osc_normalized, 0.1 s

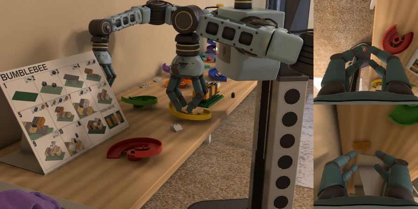R 565 -103 118, 5 16 -99, -93 36 2, 41, tips 18 -29 131, 19 29 131, -19 29 131, -19 -28 131. L 310 389 189, -1 -2 -100, 87 -50 0, 13, tips 19 14 131, 19 -15 131, -19 -14 131, -19 14 131. Base. Camera 476 1344 492, -9 -95 -30, -100 9 0

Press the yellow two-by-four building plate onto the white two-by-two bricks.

[0.020, 0.026, -0.068, 0.002, 0.004, 0.012, 0.26, 0.000, 0.000, 0.000, 0.000, 0.000, 0.000, 0.000, 0.000, 0.000, 0.000, 0.000, 0.000, 0.000, 0.000, 0.000, 0.000, 0.000, 0.000, 0.76, 0.000, 0.000, 0.000, 0.000, 0.000, 0.000, 0.000, 0.000, 0.000, 0.000, 0.000, 0.000, 0.000, 0.000, 0.000]
